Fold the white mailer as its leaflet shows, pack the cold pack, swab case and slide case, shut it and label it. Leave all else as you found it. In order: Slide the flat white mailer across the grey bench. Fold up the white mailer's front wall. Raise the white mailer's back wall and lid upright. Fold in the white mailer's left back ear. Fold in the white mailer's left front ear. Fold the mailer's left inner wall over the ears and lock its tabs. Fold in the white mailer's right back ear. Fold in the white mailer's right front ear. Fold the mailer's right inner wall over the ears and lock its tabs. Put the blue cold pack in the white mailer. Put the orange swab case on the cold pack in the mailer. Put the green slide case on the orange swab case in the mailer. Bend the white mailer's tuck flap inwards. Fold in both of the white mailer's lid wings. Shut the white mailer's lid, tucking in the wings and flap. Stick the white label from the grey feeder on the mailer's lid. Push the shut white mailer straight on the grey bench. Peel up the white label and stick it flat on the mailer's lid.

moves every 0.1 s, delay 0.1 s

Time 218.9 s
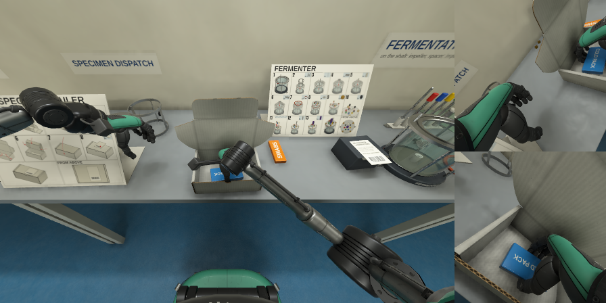C547 R500616328500600500484500599058t516507625i521579626m504580626r488580622l472575609e572598261 L434589330500600500459500409060t515491624i521416625m504415626r488415622l473416611e376540238 E500540

Rt500489500i500515500m500515500r500514500l501517498
Rt499490500i500515500m500514500r500514500l501515496
Rt499495499i500508499m500511499l500510496
Rt499500500m500507499
Rt500501500m500505499
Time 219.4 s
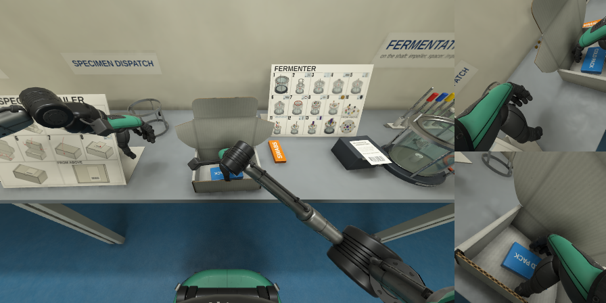C547 R500616328500600500484500599088t515494624i521597626m504597626r488597622l473595607e572597261 L434589330500600500459500409060t515491624i521416625m504415626r488415622l473416611e376540238 E500540

hold
R500499500m500501500
R500496500
R500493499m500499500
R500485498m500498500
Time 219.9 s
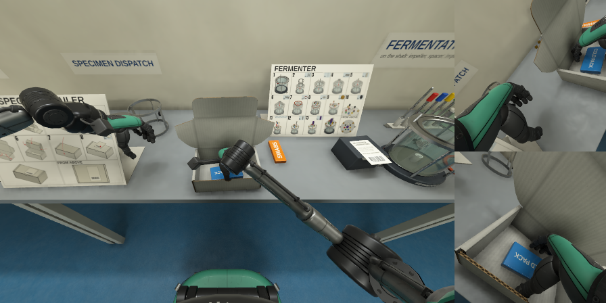C547 R500615328500600500484500599089t515495624i521598625m504601625r488598622l472599605e572597261 L434589330500600500459500409060t515491624i521416625m504415626r488415622l473416611e376540238 E500540

R500475497
R500468496m500498500
R501464495
R508465493500498500500e502491512
R520469490500495500500
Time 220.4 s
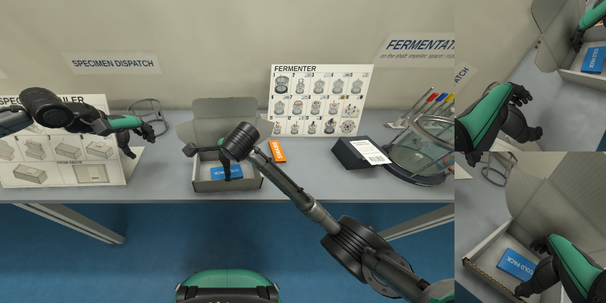C547 R500599325500600500484500599087t515496625i521598625m504599625r488598622l472599605e569595265 L434589330500600500459500409060t515491624i521416625m504415626r488415622l473416611e376540238 E500540

R534477488499492501500
R545485487499488502500
R549493491499485502500
R549500499499483501500
R547505505499482501500
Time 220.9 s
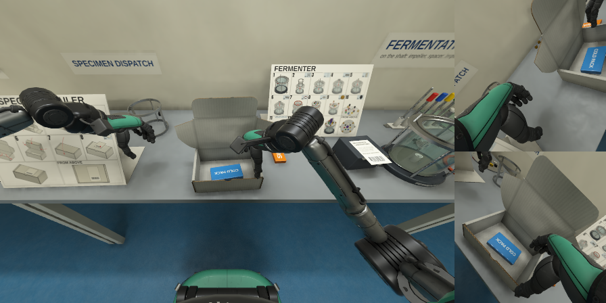C547 R521591320498600499463500593087t515496625i521598625m504598625r488598622l472599605e585593260 L434589330500600500459500409060t515491624i521416625m504415626r488415622l473416611e375540238 E500540

R545506507498482502500
R545506508498482502500
R545506508499482502500
R544507508499482502500
R542507509499482502500
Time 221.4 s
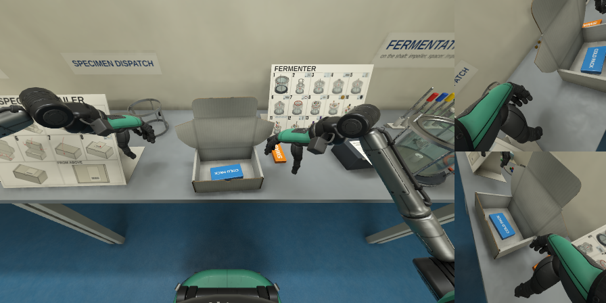C547 R546594324496600496434501575087t515496625i521598625m504598625r488598622l472599605e603588249 L434589330500600500459500409060t515491624i521416625m504415626r488415622l473416611e376540238 E500540

R537507511499482501500e507493502
R530507513499482501500
R520508516499481501500
R511508520500481500500
R502508523500481500500
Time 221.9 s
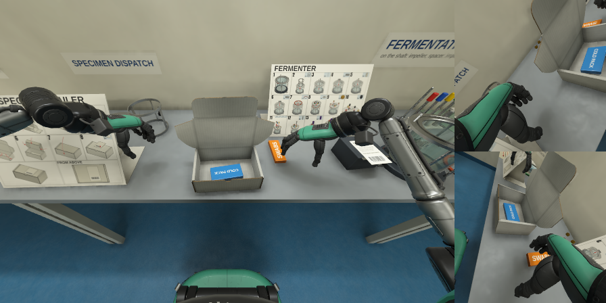C547 R562598332496600492412500548087t515496625i521598625m504598625r488598622l472599605e607583251 L434589330500600500459500409060t515491624i521416625m504415626r488415622l473416611e375540238 E500540

R493509525499482500500
R488510527500482500500
R486509529500482500500
R486509528500482500500
R487508526500483500500
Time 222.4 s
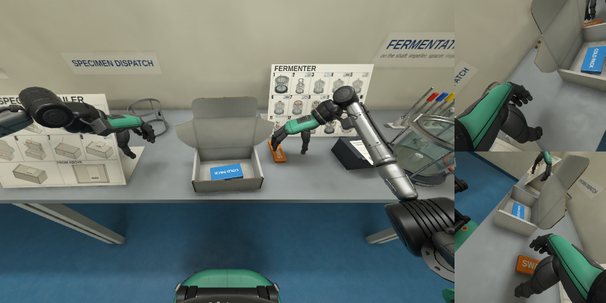C547 R558603346498599490401500515087t515496625i521598625m504598625r488598622l472599605e596578270 L434589330500600500459500409060t515491624i521416625m504415626r488415622l473416611e375540238 E500540

R490507522500486500500
R493505516501490500500
R496504509501494500500
R498501504
hold
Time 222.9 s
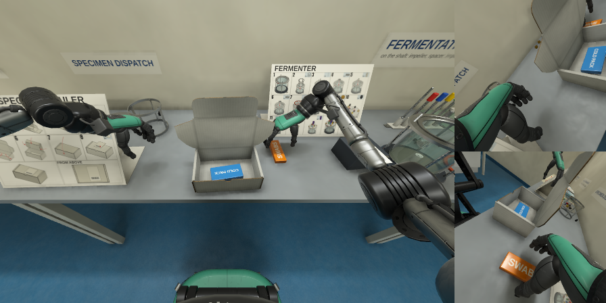C547 R553606355500599489400500494087t515496625i521598625m504598625r488598622l472599605e584569284 L434589329500600500459500409060t515491624i521416625m504415626r488415622l473416611e376540238 E500540

hold
R501500499
hold
hold
R501507500t500505500i500493500m500494500r500495500l501496502
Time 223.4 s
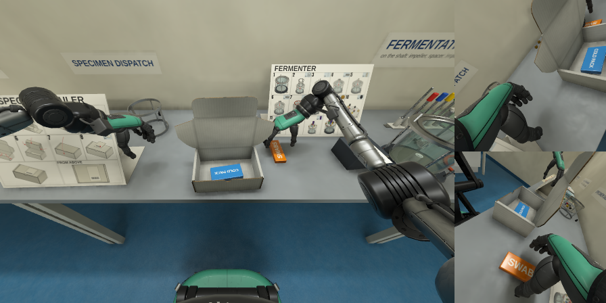C547 R553606355500599490400500494087t515496625i521598625m504598625r488598622l472599605e584569284 L434589330500600500459500409060t515491624i521416625m504415626r488415622l473416611e376540238 E500540

R502515500500501500500t500511500i500487500m500488500r500489500l501491504
R501518499t500511499i500487500m500487500r500488500l500490504
R501516499t500510499i500487500m500488500r500488500l500489502
R500514500t500511500i500487500m500488500r500488500l500488501
R500511500t500512500i500488500m500488500r500488500l500490499
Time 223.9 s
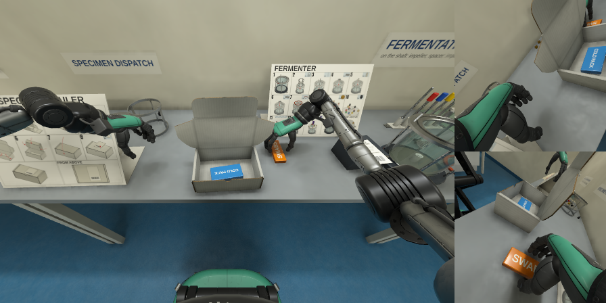C547 R554614355500599489400500495057t515509624i521580625m504582625r488583622l473585610e584571283 L434589329500600500459500409060t515491624i521416625m504415626r488415622l473416611e375540238 E500540

R500506499t500511500i500495500m500488500r500488500l500491499
Rt500505500m500495500r500495500l500496500
Rt500501500i500499500m500501500r500499500l500494500
Rt500507499i500497499m500501499r500499499l500496500
Rt500512498i500494499m500499499
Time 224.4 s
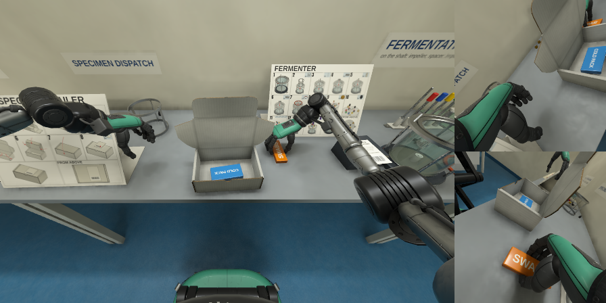C547 R554616355500599490400500495043t515515625i521573625m504574625r488573622l472572609e583571283 L434589330500600500459500409060t515491624i521416625m504415626r488415622l473416611e376540238 E500540

Rt500513498m500497499
R500500500t500513498i500493499m500496499r500499500l500498500
Ri500492499
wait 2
R500494500
R500486500
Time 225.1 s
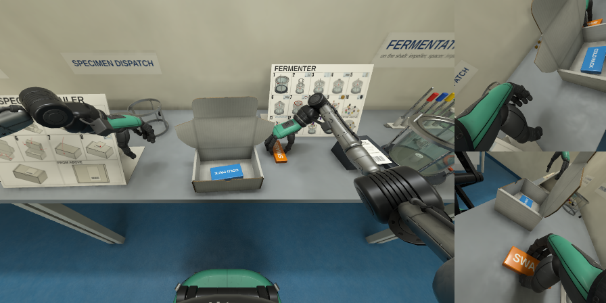C547 R554616355500599490400500495041t515517624i521572625m504573625r488574622l472570609e583571283 L434589330500600500459500409060t515491624i521416625m504415626r488415622l473416611e376540238 E500540

R500477500
R500472500
R501470500
R502469498500501500500
R508467490500505500500
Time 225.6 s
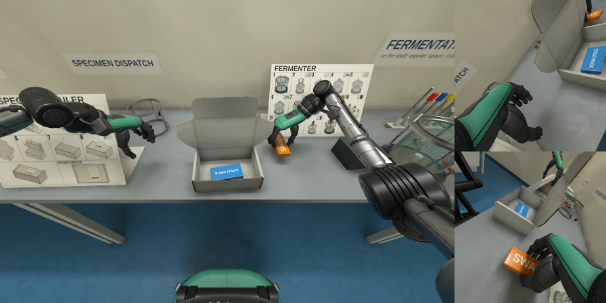C547 R554604355500599490400500495041t515517624i521572625m504573625r488574622l472570609e585569284 L434589330500600500459500409060t515491624i521416625m504415626r488415622l473416611e376540238 E500540

R515465482500510500500
R524467473499515500500e539503472
R528469467499518500500e544502465
R530471464499518500500e540502461
R530471464499519500500e535501461
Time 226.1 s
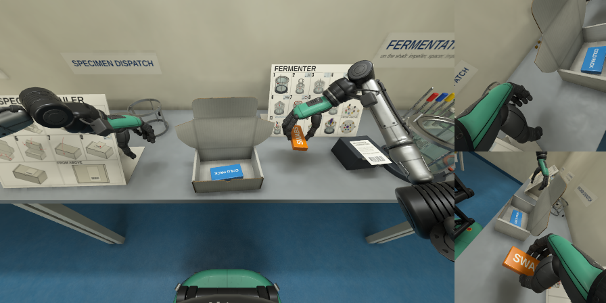C547 R563587344499600490401500516041t515517624i521572625m504573625r488574622l472570609e600570273 L434589330500600500459500409060t515491624i521416625m504415626r488415622l473416611e376540238 E500540

R530470464499519500500
R529471465499519501500
R525473467499519501500
R518477469499519500500
R500485477499519500500
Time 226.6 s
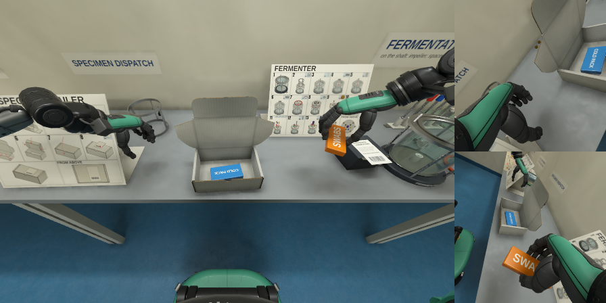C547 R578573327495599491412500547041t515517624i521572625m504573625r488574622l472570609e618568251 L434589330500600500459500409060t515491624i521416625m504415626r488415622l473416611e376540238 E500540

R481495485499518500500
R464506495499516499500
R453513503500514500500
R449516506500513500500e490510512
R448517506500513500500e486512518
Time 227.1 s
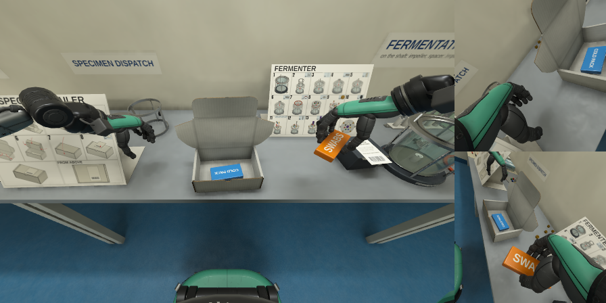C547 R567570319492599493434500575041t515517624i521572625m504573625r488574622l472570609e620569244 L434589330500600500459500409060t515491624i521416625m504415626r488415622l473416611e376540238 E500540

R448517507500512500500
R448517507500512500500
R447517507500512500500
R447517507501513500500
R448516506501513500500
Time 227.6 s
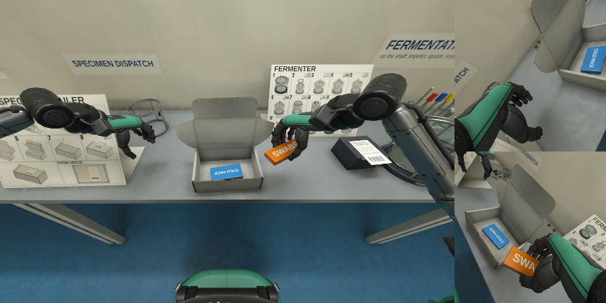C547 R538580322491599494453501588041t515517624i521572625m504573625r488574622l472570609e609576257 L434589330500600500459500409060t515491624i521416625m504415626r488415622l473416611e375540238 E500540

R448516506501512500500
R448517506500512500500
R449517506500512500500
R453519506501511500500
R461521507501509500500
